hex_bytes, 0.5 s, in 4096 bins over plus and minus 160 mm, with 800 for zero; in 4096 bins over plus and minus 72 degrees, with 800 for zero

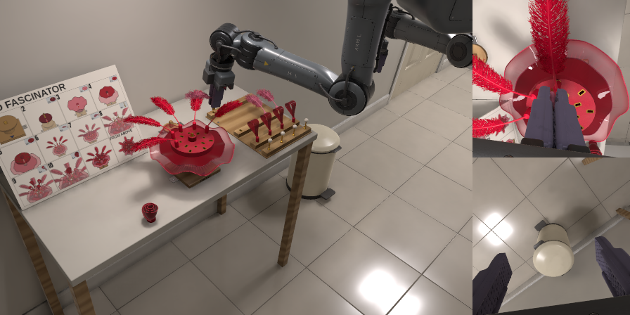R 544 741 1474, 0 100 0, -97 0 -23, 94. L -28 680 1090, -12 99 5, 48 11 -87, 7. Base. Camera 1703, 3 63 77, 100 -5 0

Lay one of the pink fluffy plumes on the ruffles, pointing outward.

80080080080080080000037DA999427CB7DB2E4EC8800800800
